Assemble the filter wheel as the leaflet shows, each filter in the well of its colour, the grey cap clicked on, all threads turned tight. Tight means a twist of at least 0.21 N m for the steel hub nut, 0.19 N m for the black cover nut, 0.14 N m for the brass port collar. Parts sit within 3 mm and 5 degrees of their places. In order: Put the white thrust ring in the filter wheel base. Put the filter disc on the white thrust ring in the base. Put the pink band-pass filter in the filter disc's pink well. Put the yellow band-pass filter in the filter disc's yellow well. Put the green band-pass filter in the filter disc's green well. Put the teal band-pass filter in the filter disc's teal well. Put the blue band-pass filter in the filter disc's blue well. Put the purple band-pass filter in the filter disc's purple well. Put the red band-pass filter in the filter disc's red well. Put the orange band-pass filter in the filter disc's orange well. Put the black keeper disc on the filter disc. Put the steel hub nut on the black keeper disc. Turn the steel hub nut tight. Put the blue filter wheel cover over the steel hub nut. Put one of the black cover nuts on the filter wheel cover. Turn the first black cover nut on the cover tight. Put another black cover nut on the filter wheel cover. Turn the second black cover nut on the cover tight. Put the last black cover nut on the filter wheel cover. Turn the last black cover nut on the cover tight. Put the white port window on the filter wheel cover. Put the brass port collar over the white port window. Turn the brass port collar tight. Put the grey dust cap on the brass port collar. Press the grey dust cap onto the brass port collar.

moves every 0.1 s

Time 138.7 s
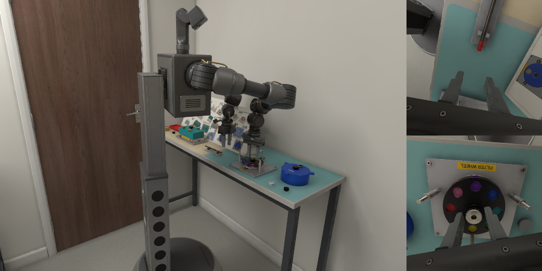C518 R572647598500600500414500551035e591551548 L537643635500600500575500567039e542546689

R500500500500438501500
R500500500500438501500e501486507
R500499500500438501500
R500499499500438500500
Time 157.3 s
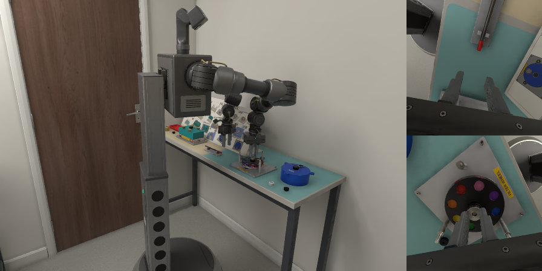C518 R572645598500600499407500464016e592548549 L537643635500600500575500567039e542546689

R500500500500441500500
R500501500500453500500
R500500500500474500500
hold
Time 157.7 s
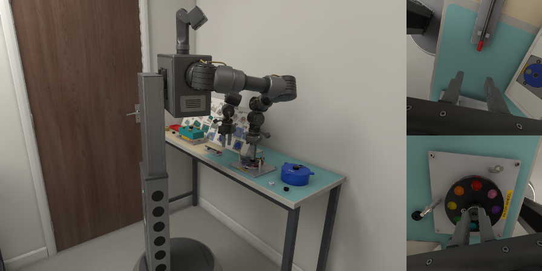C518 R572645598500600499444500417016e592543551 L537643635500600500575500567039e542546689

hold
hold
R500501500500500500500
R500504500
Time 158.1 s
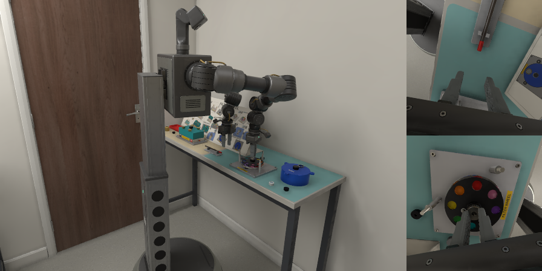C518 R572645598501600500445500417016e592543551 L537643635500600500575500567039e542546689

R500506500
R500507500
R500510500
R500512500
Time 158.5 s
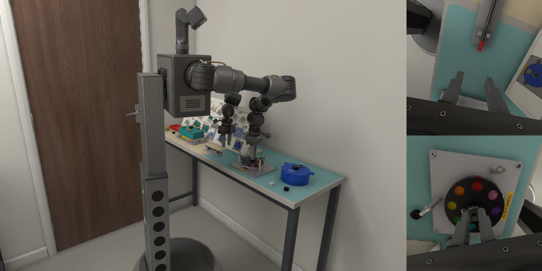C518 R572645598501600500445500417016e592544551 L537643634500600500575500567039e542546689

R500515500
R500516500
R500517500500508500500
R500517500500526500500
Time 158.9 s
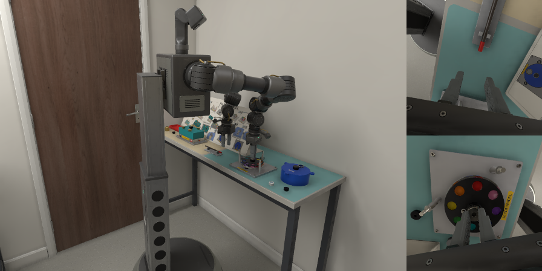C518 R572645598501600500443501418016e592544551 L536643634500600500575500567039e542546689

R500517500500544500500
R500517500500554500500
R500517500500557500500
R500517501501558500500
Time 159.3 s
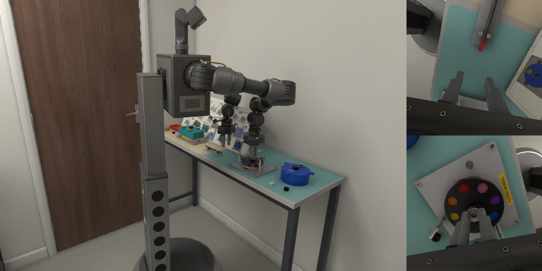C518 R572645598500600500406500466016e592549548 L536643634500600500575500567039e542546689

R501517501500558499500
R502517501500557499500
R503517502500557499500
R504517502500557499500
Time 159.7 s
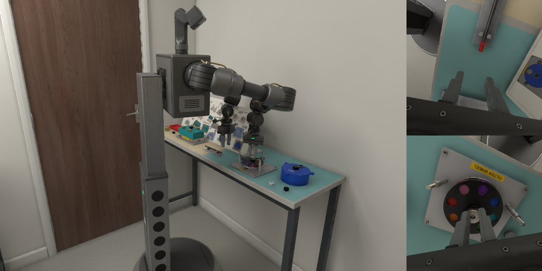C518 R571645597500600500408500539017e591555545 L536643634500600500575500567039e542546689

R505517502499556499500
R505517502499541499500
R505517501499521499500
R506517501
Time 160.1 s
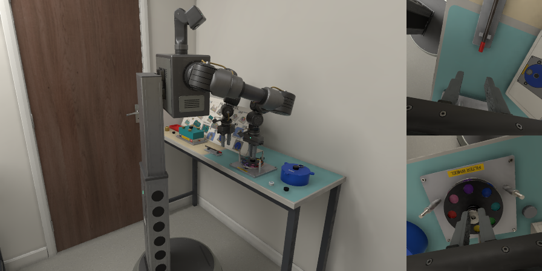C518 R570645598500600500440500580016e590559544 L536643634500600500575500567039e542546689

hold
hold
R506504501500501500500
R509504501e502495498
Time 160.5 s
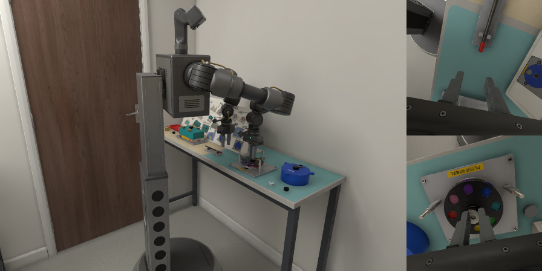C518 R570645598500600499441501581016e590559545 L536643634500600500575500567039e542546689

R511501501e503490500
R509497501e504487500
R504496500e502492501
Re501495500
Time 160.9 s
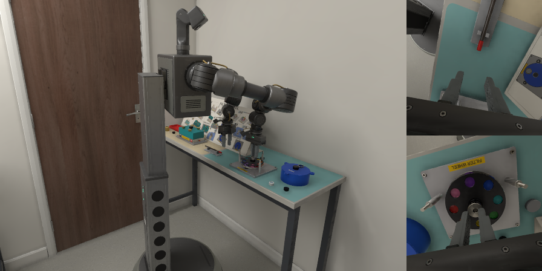C518 R574645598500600500441500581016e591555545 L537643635500600500575500567039e542546689

R499499500500500500500
hold
R500501500
R500501500500488500500e502490504
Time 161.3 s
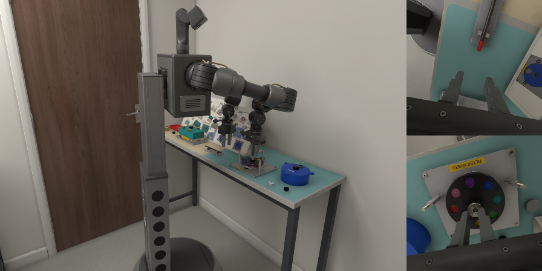C518 R573644598500600500441500581016e591555545 L537643635500600500575500567039e542546689

R500500500500466500500e504481506
R500499500500447500500
R500500500500439501500e502484506
R500500500500437501500
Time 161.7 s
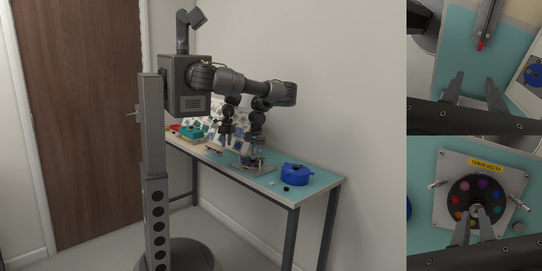C518 R573644598500600500406500535016e592549547 L537643635500600500575500567039e542546689

R500500500500437501500
R499500500500437500500
R500500500500438500500
R500500500500438500500
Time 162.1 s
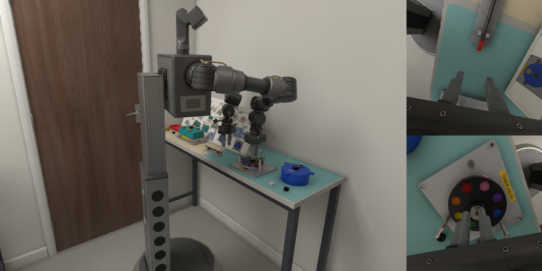C518 R573644598500600500411500454016e592544550 L537643635500600500575500567039e542546689

R500501500500438501500
R500500499500450500500
R500500500500472500500
R500500500500490500500
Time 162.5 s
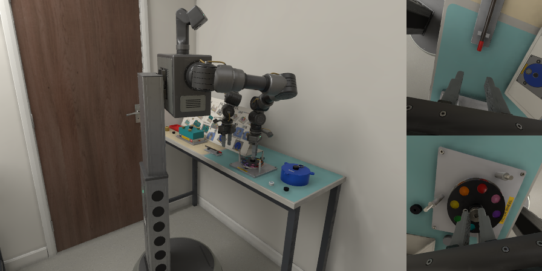C518 R573644598500600499457500409016e592541551 L537643635500600500575500567039e542546689

hold
R500500500
hold
R500503500
R500506500
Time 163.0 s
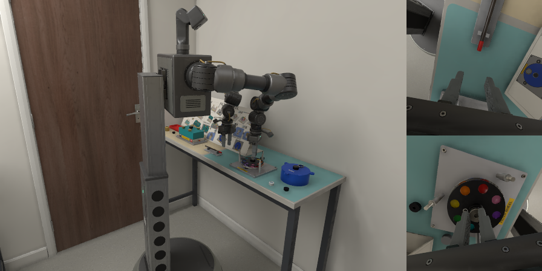C518 R574645598500600500459500409016e592541551 L537643635500600500575500567039e542546689

R499508500
R499508500
R499511500
R499513500
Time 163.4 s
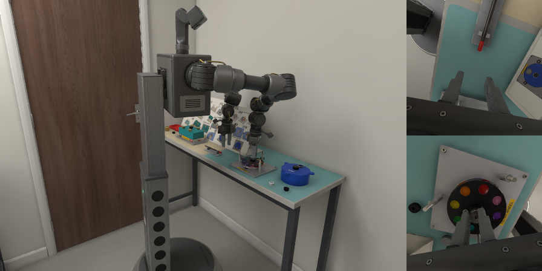C518 R574645598501600500459500409015e592542552 L537643634500600500575500567039e542546689

R499515499
R499516499
R499517499
R499517499500503501500
R499518499500517500500
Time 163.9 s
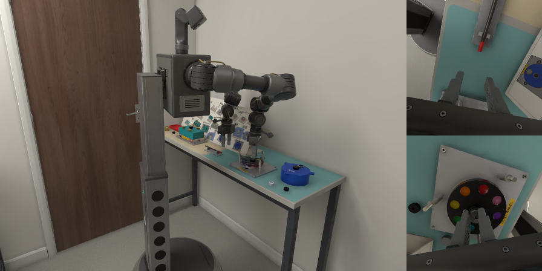C518 R574645598500600499458500409015e592542552 L536643634500600500575500567039e542546689

R499518500500531500500
R503501501500494500500 L502501501
hold
hold
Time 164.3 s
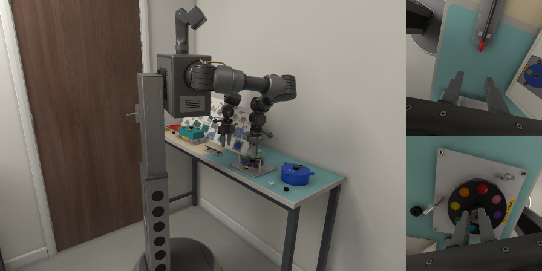C518 R574645598500600500457500410015e592543551 L537643635500600500575500567039e542547689

hold
R499501499500501500500
R499500499 L500500499
R499495499
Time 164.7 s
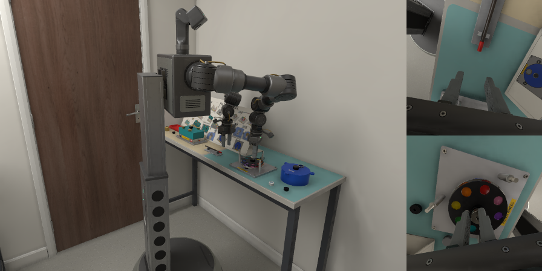C518 R574645599500600500458500409016e592543551 L537643635500600500575500567039e542546689

R500491500
R500492500
hold
hold
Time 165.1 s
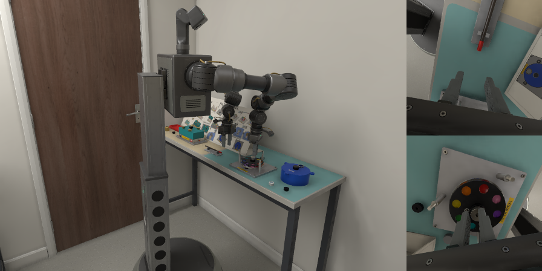C518 R574643598500600499458499409016e592541551 L537643635500600500575500567039e542546689

hold
R501500500500500500516
R501499500
R501494499501500499500e501493499
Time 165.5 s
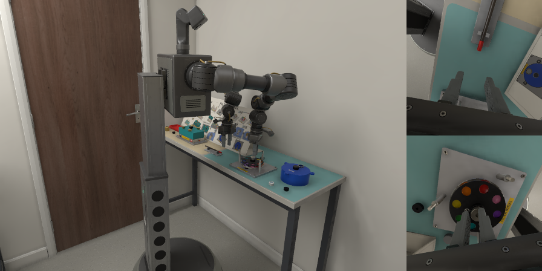C518 R574643598500600499458499409018e592541550 L537643635500600500575500567039e542546689

R504489497e502488497
R515487488500497500500
R528489477500493501512
R540491468500489500500
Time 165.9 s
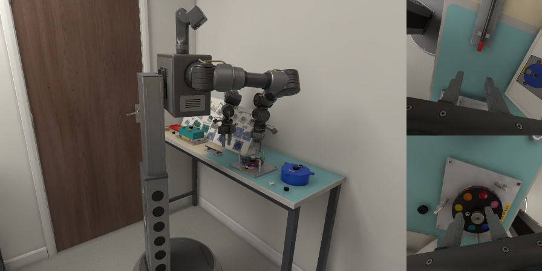C518 R579639595500600500461500408044e594536545 L537643635500600500575500567039e542546689

R547492463500488500500
R549492461500487500500
R549491461500487500500
R548492462500487500500e502485468
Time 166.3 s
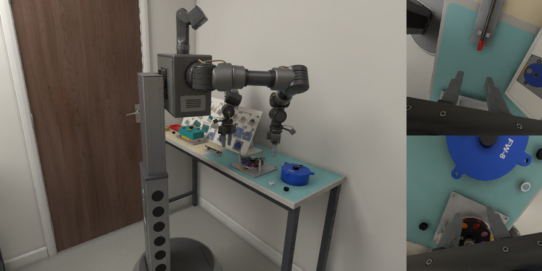C518 R598636580500600500477500403044e596531530 L537643634500600500575500567039e542546689

R548492463500487500500e501486472
R545493464500488500500
R541495467500489500500e499500478
R530499477500492500500e500505485
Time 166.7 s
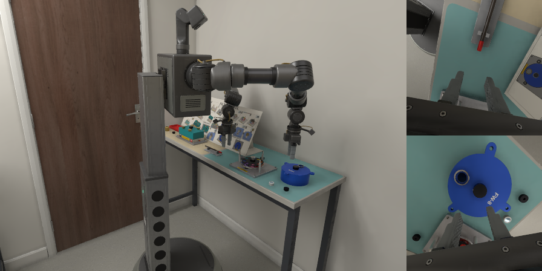C518 R616633566500600500493500400044e597527520 L537643635500600500575500567039e542546689

R516504487
R506504496
hold
hold
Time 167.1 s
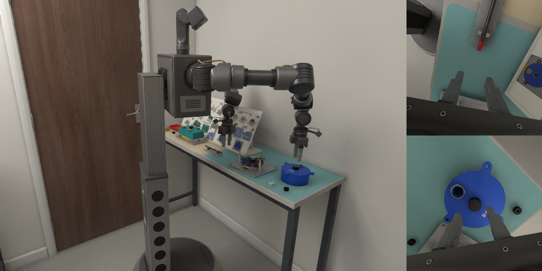C518 R621634563500600500497500400044e596529519 L537643635500600500575500567039e542546689

hold
hold
R500508499
R500517499
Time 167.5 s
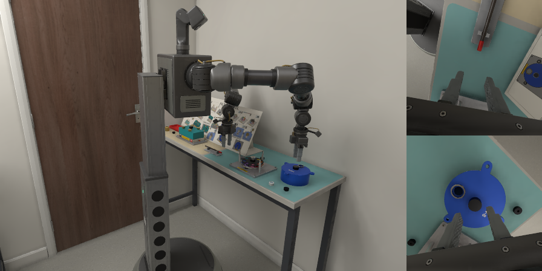C518 R621634563500600500497500400044e596529519 L537643635500600500575500567039e542546689

R500524499
R500525500500501499500
R500523500
R500519499
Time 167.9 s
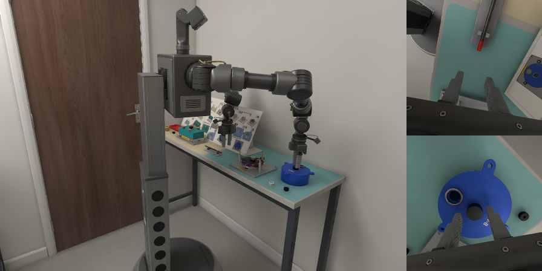C518 R621644563500600500496500400044e596536520 L537643635500600500575500567039e542546689

R500511500
hold
hold
R500499500500500500478
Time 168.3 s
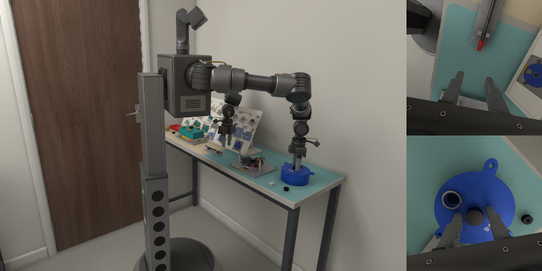C518 R621647563500600500496500400044e596539521 L537643635500600500575500567039e542546689

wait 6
R500500500500500500490
hold
hold
hold
hold
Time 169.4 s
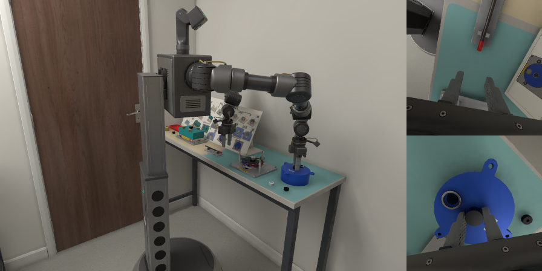C518 R621647563500600500496500400029e596538521 L537643635500600500575500567039e542546689

R499491500500498500500
R499483500500495500500
R500477501500489500500
R499478501500484500500
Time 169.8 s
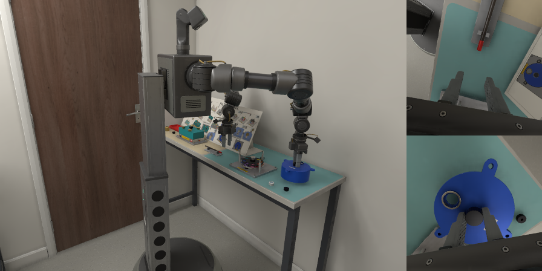C518 R621641563500600500506500400029e596535520 L537643635500600500575500567039e542546689

R498479501500480500500e501486496
R498481501500479500500e500489496 Le500500499
R498481501500478500500
R497481502500479500500
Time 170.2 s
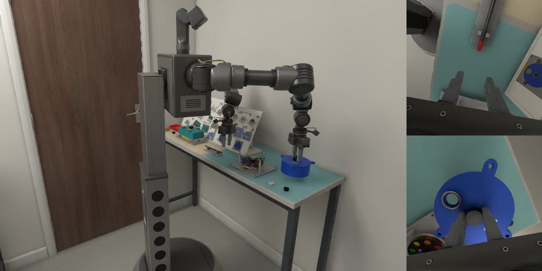C518 R620634563500600500534500406029e596530519 L537643635500600500575500567039e542546689

R496481503500479500500
R495481504500479500500
R494482505500479500500
R492484505499479500500
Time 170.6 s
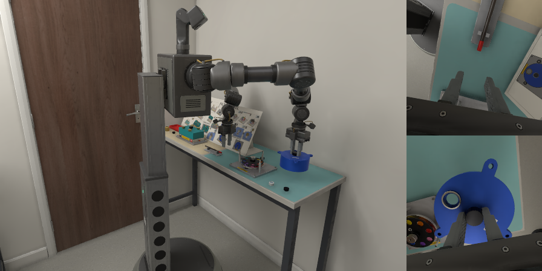C518 R618627565501600500559500419029e596523518 L537643635500600500575500567039e542546689

R490486507500479500500e499492501
R488488508500478500500e499495500
R487491510500478500500e500497502
R486493510500479500500e500494506
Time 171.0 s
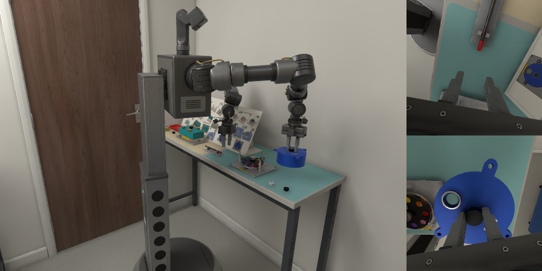C518 R614624568501600500580499440029e596521519 L537643635500600500575500567039e542546689

R485496511500479501500
R485498510500479501500
R486497511500479500500
R486497511500479500500
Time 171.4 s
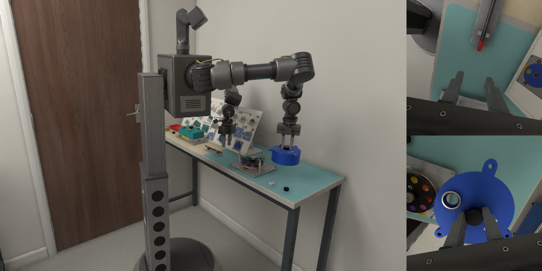C518 R608623572500600500594500465029e596519522 L537643635500600500575500567039e542546689

R486497511500479500500
R485496510500479500500
R485497510500479500500
R485497510500479500500
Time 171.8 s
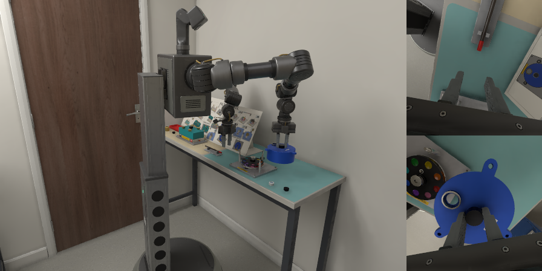C518 R602622576500600500600500493029e596517526 L537643635500600500575500567039e542546689

R485497511500479500500
R485497511500479500500
R485497511500479500500
R485497510500478501500e498493514
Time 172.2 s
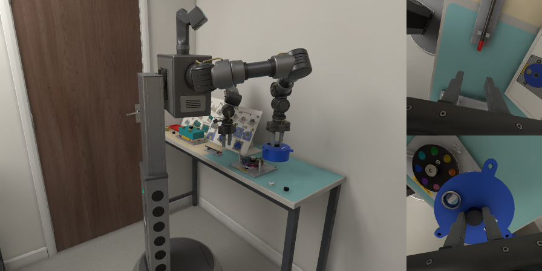C518 R597622580501600500598499522029e595516530 L537643635500600500575500567039e542546689

R485497511500478500500
R485497511500479500500
R485497511500479500500
R486497510500479500500
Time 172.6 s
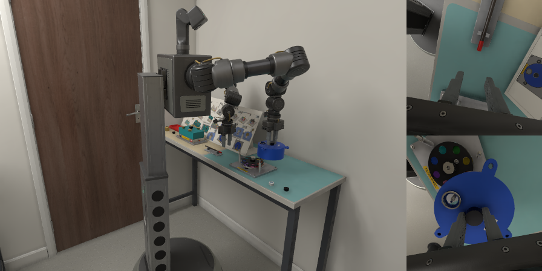C518 R591621584500600500587500549029e595513535 L537643635500600500575500567039e542546689

R485497510500479500500
R485497510500479500500
R485497511500479500500
R485497511500479500500
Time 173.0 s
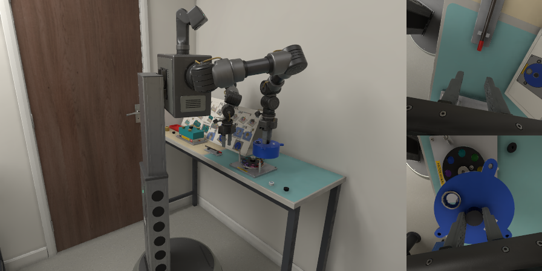C518 R585621588501600500569500572029e594512540 L537643635500600500575500567039e542546689

R486497511500479500500
R486497511500478501500
R485497510500478501500e495494517
R485497510500479500500
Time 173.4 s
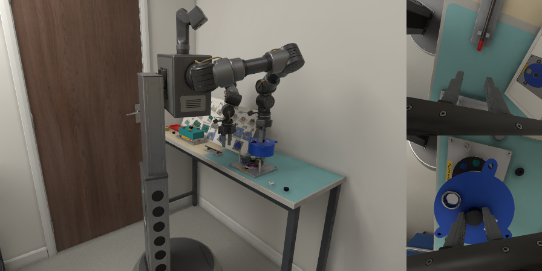C518 R580620592500600500545500589029e592511546 L537643635500600500575500567039e542546689

R485499510500479500500
R486501510500479500500
R486504510500479500500
R488508509500480500500
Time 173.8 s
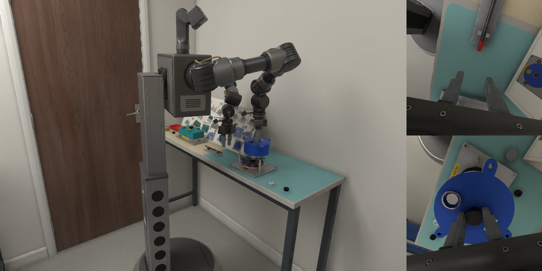C518 R575621596500600500519500598029e590510552 L537643635500600500575500567039e542546689

R489518507500485500500
R492526506500490500500e500526512
R495530504500495500500e503534505
R498526502e503532501
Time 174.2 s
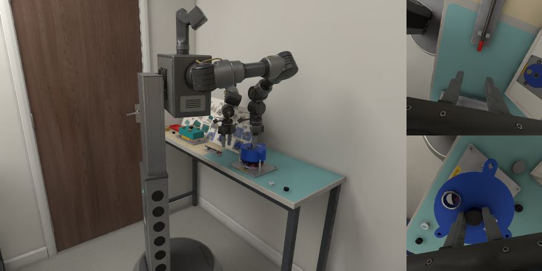C518 R572631598500600500506500600029e590519557 L537643635500600500575500567039e542546689

R499516499e502520499
R500506499e500506501
hold
hold
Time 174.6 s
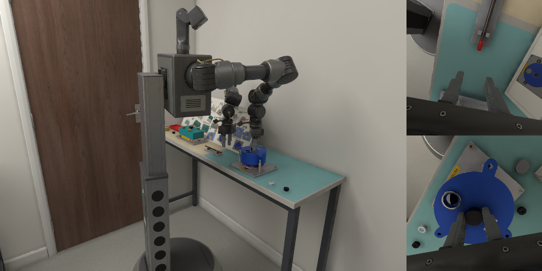C518 R572635598500600500506500600029e591524557 L537643635500600500575500567039e542546689

R499498500
R499499500
R500501501
R499503501
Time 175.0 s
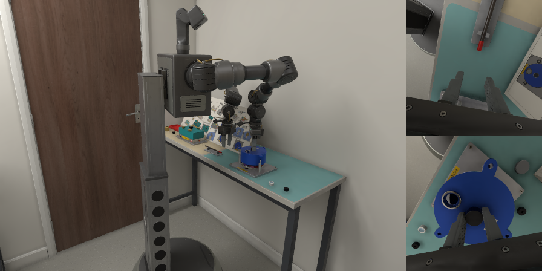C518 R572635598500600500506500600029e591524557 L537643635500600500575500567039e542546689

R499504501
R499505500
R500505500
R500505500
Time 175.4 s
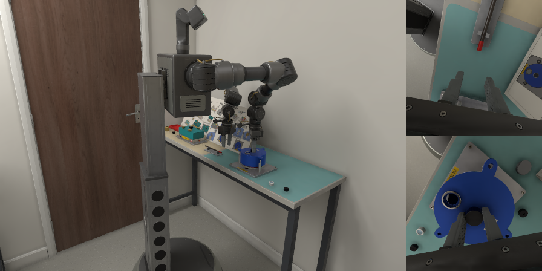C518 R572638598500600500506500600029e591526557 L537643635500600500575500567039e542546689

R500504500
R500504500
R499504500
R499504500
